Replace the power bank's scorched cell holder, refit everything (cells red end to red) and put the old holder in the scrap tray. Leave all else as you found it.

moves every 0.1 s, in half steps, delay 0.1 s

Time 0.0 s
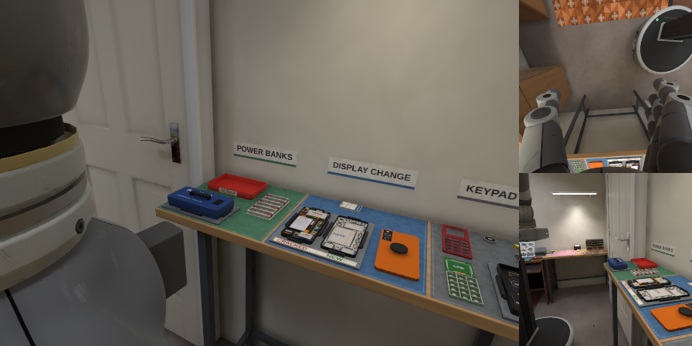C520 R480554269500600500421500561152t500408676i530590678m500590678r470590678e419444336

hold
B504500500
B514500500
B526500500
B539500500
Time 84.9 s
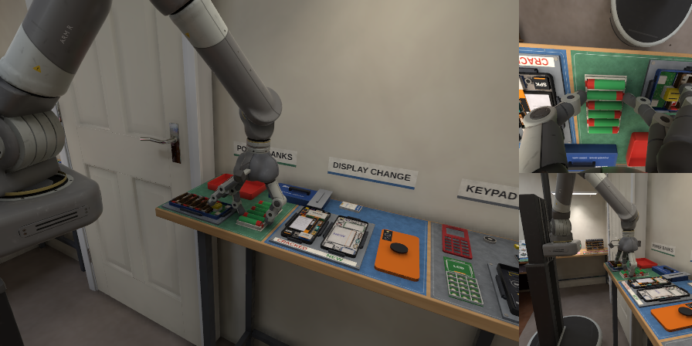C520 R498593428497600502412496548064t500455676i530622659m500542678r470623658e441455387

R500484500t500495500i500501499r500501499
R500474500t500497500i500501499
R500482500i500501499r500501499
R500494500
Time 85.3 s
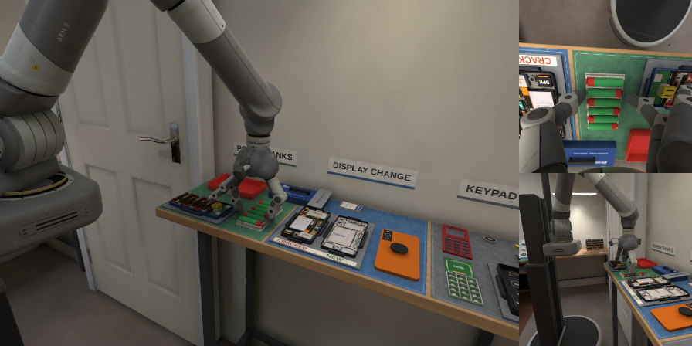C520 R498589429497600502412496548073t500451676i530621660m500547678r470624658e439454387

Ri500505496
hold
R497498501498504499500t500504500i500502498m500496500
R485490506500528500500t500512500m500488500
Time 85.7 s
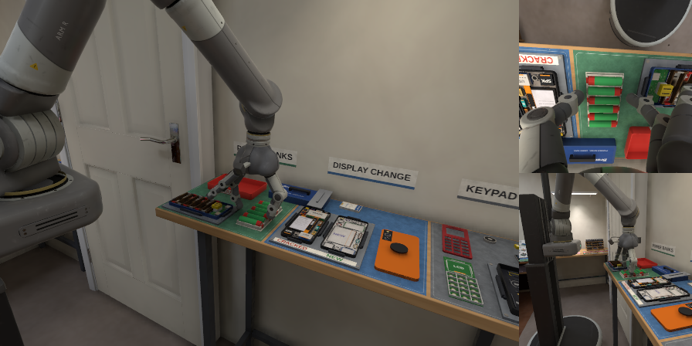C520 R498589429497600502412496548074t500450676i530624657m500547678r470624657e439454387

R471482511500552500500
R461482515500564500500t500512500m500488500
R456488517502568501500t500512500m500488500
R459494516502570501500t500503499i500499501m500495499
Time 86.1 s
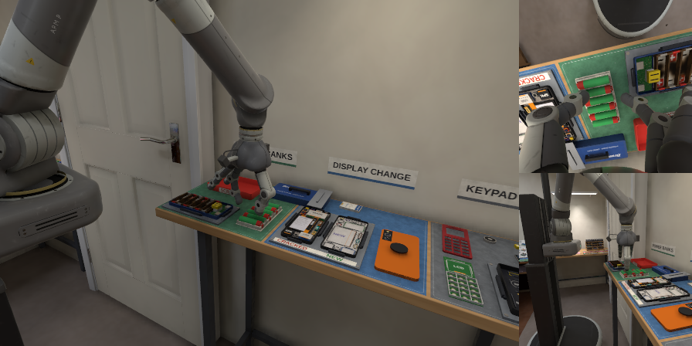C520 R493586431498600502433497574052t500461676i530625657m500536678r470624657e433450390

R459496516500570500500t500514497i500495504m500480494r500495504
R459498516500568500500t500504500i500499500m500497500r500501500
R459500516502568501500i500501499
R457502515502570501500t500505499i500501499m500494499r500501500
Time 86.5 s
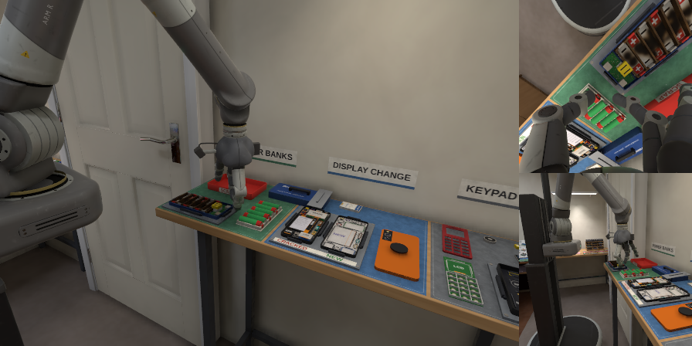C520 R484585435500600504481496598026t500472674i530621659m500521675r470622659e425445395

R457506515502570501500t500517494i500496504m500474490r500494505
R461512517502566501500t500503500i500500501m500496500r500500501
R466518514501560503500t500495502i500502498m500511504r500502498
R480512508501536503500
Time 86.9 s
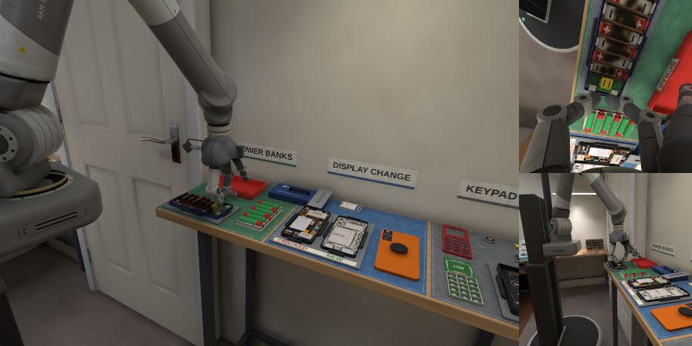C520 R475586438502600505533495594004t500481672i530622660m500508672r470620660e418443399

R493504502500512500500i500503498
Ri500505496m500504501
Ri500504496
R500502500i500501499
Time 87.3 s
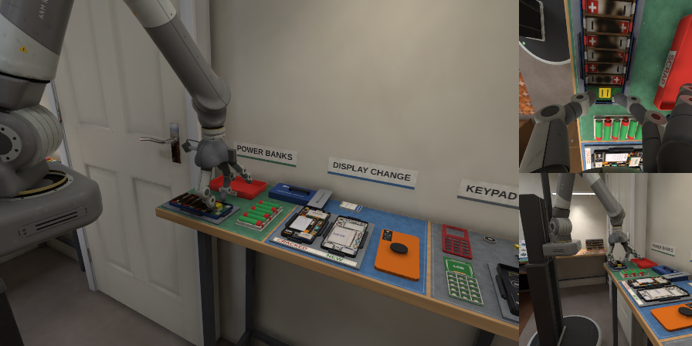C520 R472588439503600505549495587030t500472675i530624658m500525678r470624657e418443401

R500516500
R502526501
R502520501
hold
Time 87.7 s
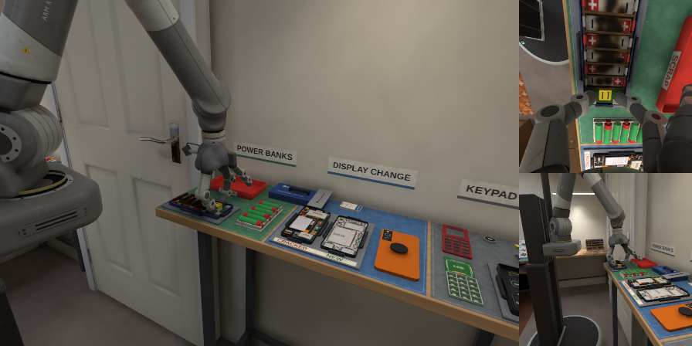C520 R472591439502600505548495587031t500471675i530625657m500526678r470624657e420444402

hold
Rt500504501m500495500
hold
Rm500495500
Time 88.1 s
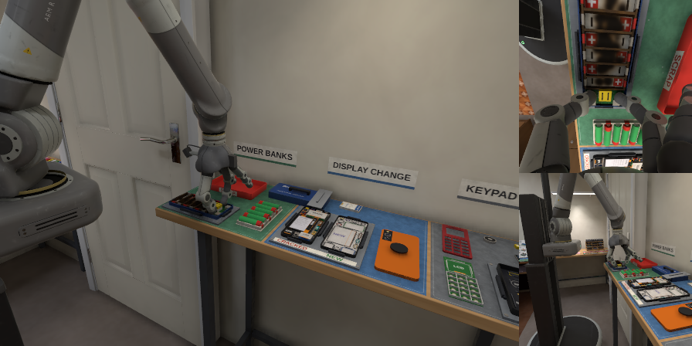C520 R472591439502600504548495587030t500472675i530625657m500525678r470624657e421444402

Rt500505500m500495500
Rt500506500m500495500
Rm500499500
Rt500506500
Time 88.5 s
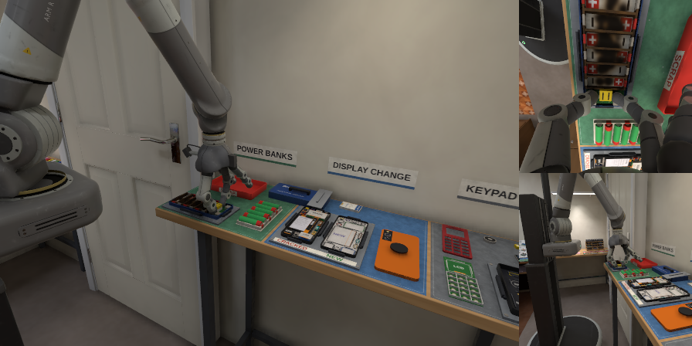C520 R472591439502600504548495587022t500475676i530625657m500520679r470624657e421444402

Rt500506499
Rt500506499
Rt500506498i500499501m500490497r500499501
Rt500516494i500494505m500474489r500494505
Rt500525488i500493506m500461479r500493506
Rt500528486i500492506m500459476r500492506
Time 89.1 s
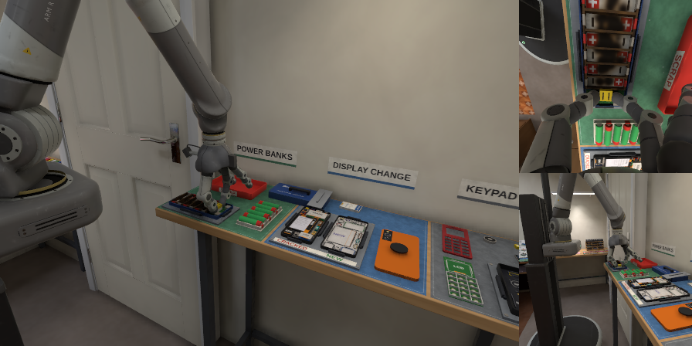C520 R472591439502600504548495587017t500479676i530623658m500519678r470623658e421444402

Ri500492506m500459477r500492506
R499500502i500492506r500492506
R501498503i500492505r500492505
R501494503i500492505r500492505
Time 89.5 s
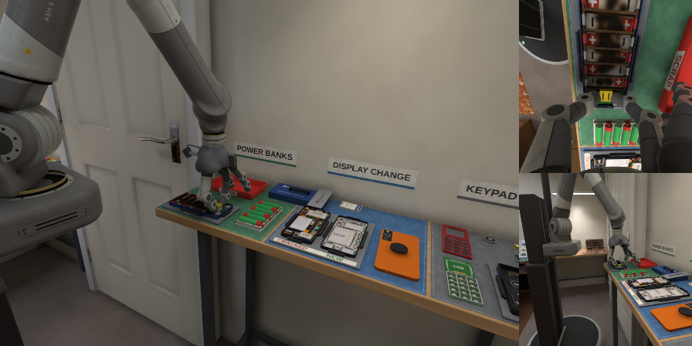C520 R472591439502600504548495587015t500480675i530613666m500518678r470613666e421444402

R501492503i500492505r500492505
R499492502i500492505r500492505
R499492502i500492505r500492505
R500492500i500494503r500492504
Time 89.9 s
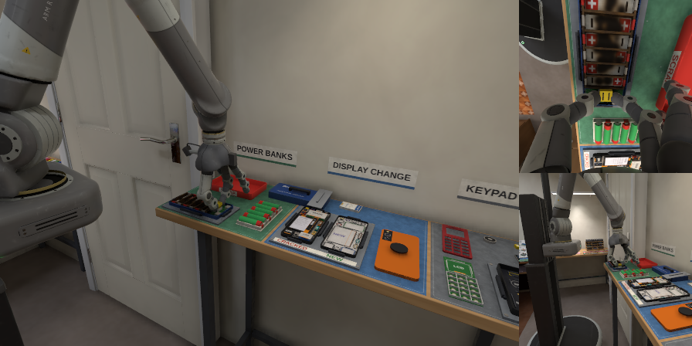C520 R472590439503600505548495588015t500480675i530604672m500518678r470604672e420444402

R501492498
R500490500
R500488500i500497501r500498501
R500484500
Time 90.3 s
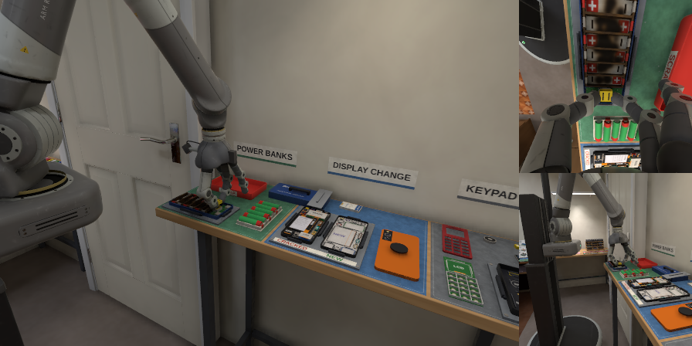C520 R472588439502600505548495587015t500480675i530598675m500518678r470596676e418443401

R500482500
R500486500
hold
R500498500
